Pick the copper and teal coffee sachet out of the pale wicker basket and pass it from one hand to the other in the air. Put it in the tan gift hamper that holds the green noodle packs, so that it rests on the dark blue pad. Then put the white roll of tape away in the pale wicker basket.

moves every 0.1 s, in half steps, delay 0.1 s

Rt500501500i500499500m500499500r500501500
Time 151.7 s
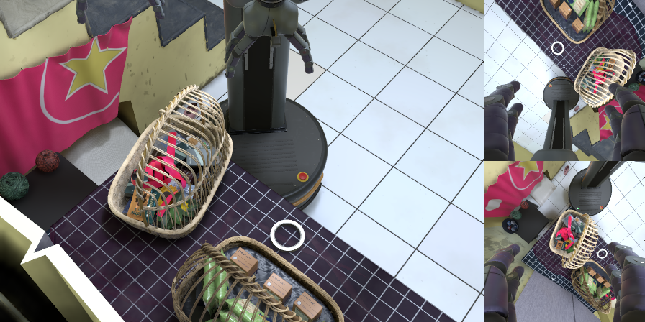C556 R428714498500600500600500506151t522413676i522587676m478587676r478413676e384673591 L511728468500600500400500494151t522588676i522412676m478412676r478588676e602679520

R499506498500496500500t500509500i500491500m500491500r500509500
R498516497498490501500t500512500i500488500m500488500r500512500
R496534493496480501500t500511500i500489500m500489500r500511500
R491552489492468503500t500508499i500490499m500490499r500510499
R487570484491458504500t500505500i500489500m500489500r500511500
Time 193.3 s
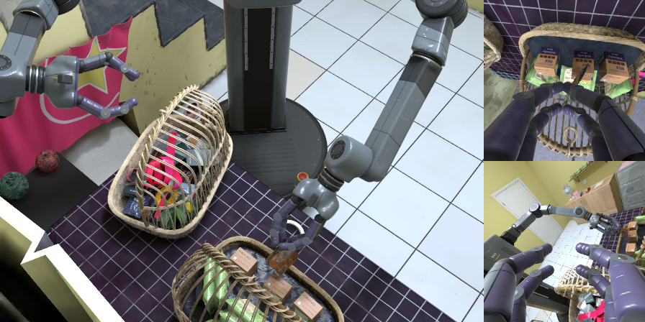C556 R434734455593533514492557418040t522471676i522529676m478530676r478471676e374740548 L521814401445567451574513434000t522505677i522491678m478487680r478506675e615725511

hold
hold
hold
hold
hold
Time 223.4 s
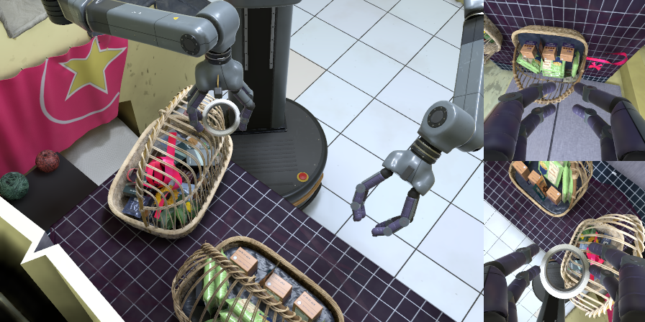C556 R477769466503597478400500490086t522448676i522552676m478555676r478445676e383725529 L566777395445568451574513434030t522525676i522476676m478475676r478525676e634714527

R392450548502462496500
R394466547501464494500r500519499
R396478545501468494500
R399492543501470497500m500481498
R405508544499470498500m500480498r500520498
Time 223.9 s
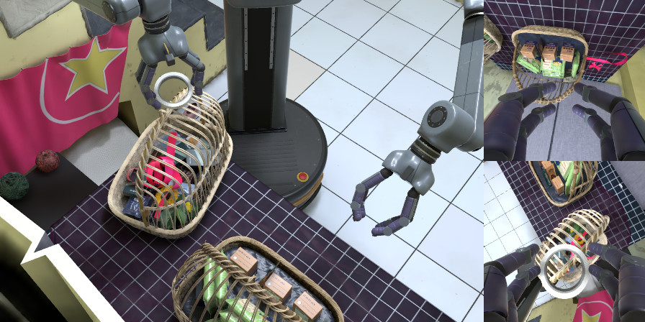C556 R449761479514597479409504458086t522448676i522552676m478554676r478445676e368723566 L566777395445568451574513434030t522525676i522476676m478475676r478525676e634714527

R409522544498472497500e491478641
R415540545497472495500m500480498r500521498
R418558547497470495500m500479498
R433578544497470495500
R452598539495470496500r500521498
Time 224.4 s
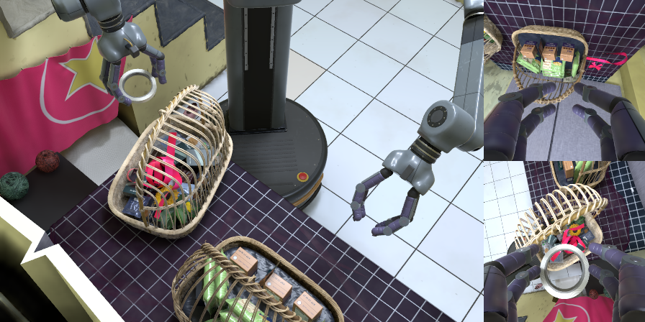C556 R428774492523595481425506435086t522448676i522552676m478554676r478446676e369717601 L566776395445568451574513434030t522525676i522476676m478475676r478525676e634714527

R473614532494470494500r500522498e516496552
R492620524494470494500m500478498e507502524
R511622517492472496500e499504498
R525624512492474496500r500523498e492506477
R537622509492474496500m500477498e487510458
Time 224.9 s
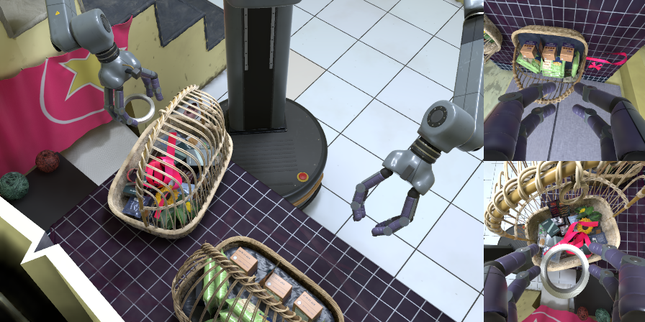C556 R427807498533593483446504416086t522448676i522552676m478554676r478446676e370717605 L566777395445568451574513434030t522525676i522476676m478475676r478525676e634713527

R544618504492476496500e486516442
R546612501493480497500r500523498e484520436
R543604500494486499500m500477497e488526431
R538590503494490499500m500476497r500524498
R531578503
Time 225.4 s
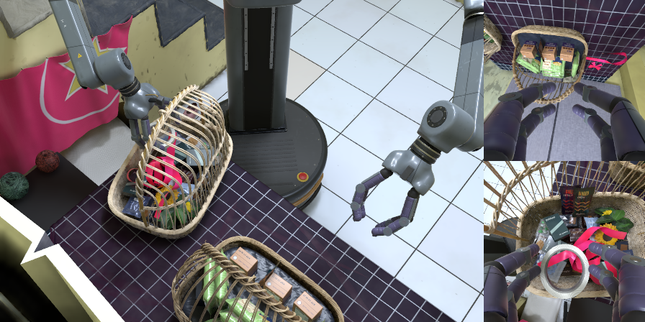C556 R439837499539591484461501408086t522448676i522552676m478554676r478446676e367723588 L566777395445568451574513434030t522525676i522476676m478475676r478525676e634714527

R519564504
R513552501m500476497
R506540501
R503528501m500475497r500525498
R498520501
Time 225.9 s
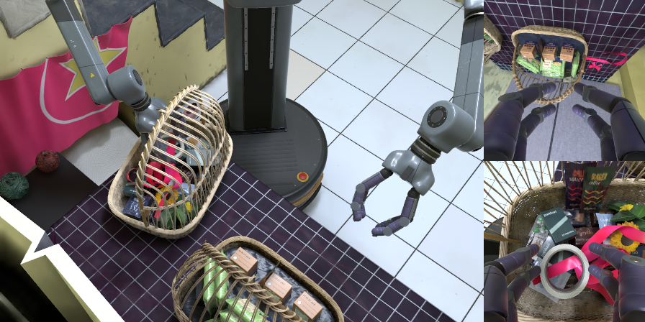C556 R442850500539591484461500408086t522448676i522552676m478554676r478446676e366727579 L566777395445568451574513434030t522525676i522476676m478475676r478525676e634714527

R500512500r500525497
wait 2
Rm500474497r500526497
hold
Rt500495500i500505500m500478498r500521498
R500500500t500487500i500513500m500488500r500512500
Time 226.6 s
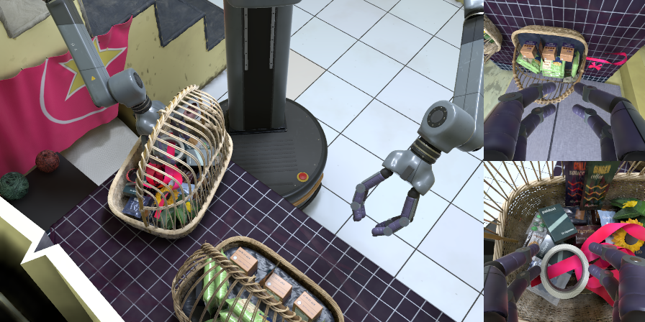C556 R442852500539591484461500408086t522447676i522553676m478554676r478446676e367727578 L566777395445568451574513434030t522525676i522476676m478475676r478525676e634714527

Rt500486500i500514500m500493501r500507501
R500500500500498500500t500490500m500495502r500505502
Rm500497502r500503502
Rm500499501r500501501
Rm500501500r500499500
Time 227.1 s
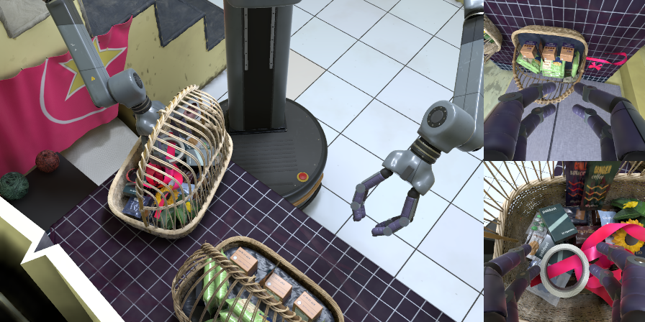C556 R442852499539591484462500408115t522433676i522567676m478556678r478444678e367727578 L566777395445568451574513434030t522525676i522476676m478475676r478525676e634714527

Rm500502500r500497500
Rm500504499r500495499
Rm500505499r500494499
Rm500508499r500492499
Rm500507499r500493499
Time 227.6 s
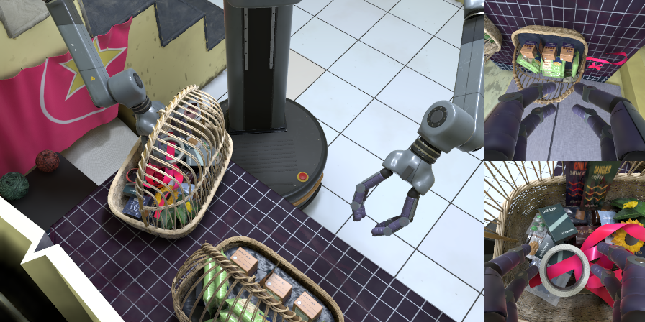C556 R442852499539591484462500408115t522433676i522567676m478561677r478438677e367727578 L566777395445568451574513434030t522525676i522476676m478475676r478525676e634714527

hold
Rm500503499
hold
R500496500
R500490500
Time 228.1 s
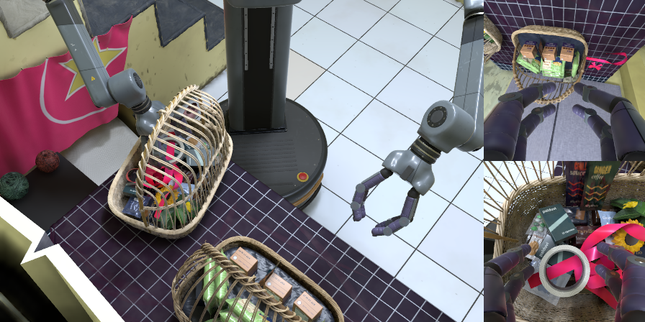C556 R442852499539591484462500408115t522433676i522567676m478568676r478433676e367727578 L566777395445568451574513434030t522525676i522476676m478475676r478525676e634714527

R500478500
R498464501
R492446503
R481432503
R462424508e506478573
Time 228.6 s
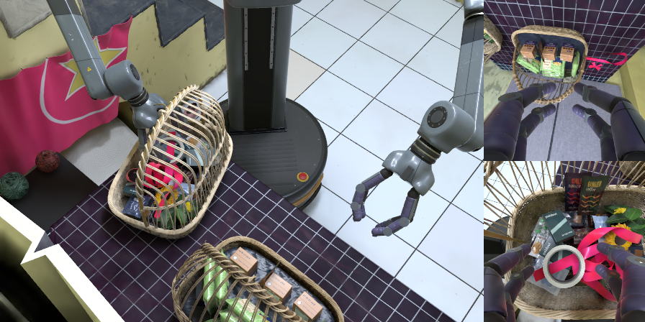C556 R439840500539591484462500408115t522433676i522567676m478568676r478433676e367723587 L566777395445568451574513434030t522525676i522476676m478475676r478525676e634714527

R444422513
R426430523
R415442530
R413456532
R422470530
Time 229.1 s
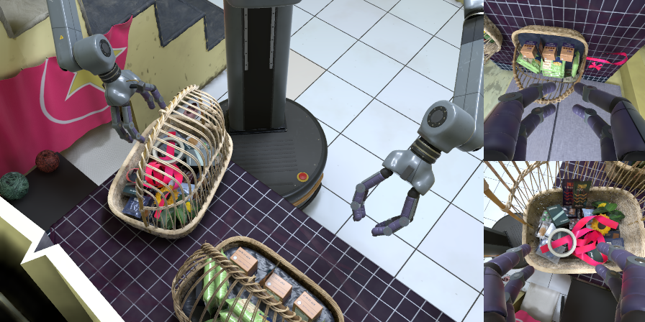C556 R420822506539591484462500408115t522433676i522567676m478568676r478433676e372715610 L566777395445568451574513434030t522525676i522476676m478475676r478525676e634714527

R442482522e516494542
R463488513
R483494507
hold
hold
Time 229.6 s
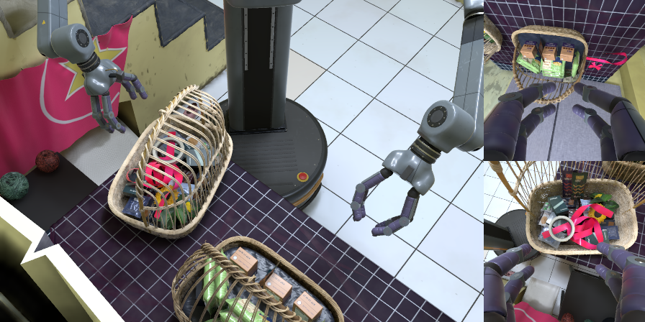C556 R411819510539591484462500408115t522433676i522567676m478568676r478433676e375714616 L566777395445568451574513434030t522525676i522476676m478475676r478525676e634714527

hold
hold
hold
hold
hold
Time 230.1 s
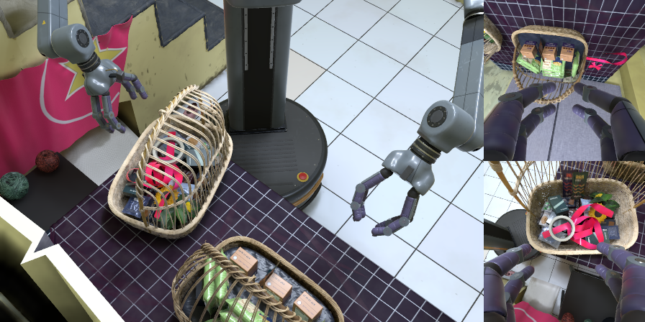C556 R411819510539591484462500408115t522433676i522567676m478568676r478433676e375714616 L566777395445568451574513434030t522525676i522476676m478475676r478525676e634714527

R500500500
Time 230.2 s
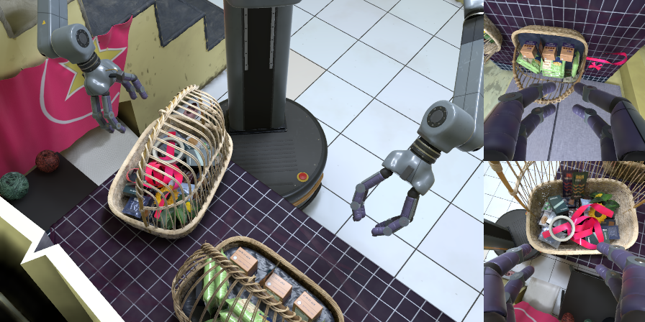C556 R411819510539591484462500408115t522433676i522567676m478568676r478433676e375714616 L566777395445568451574513434030t522525676i522476676m478475676r478525676e634714527

hold
hold
hold
R500500500
done
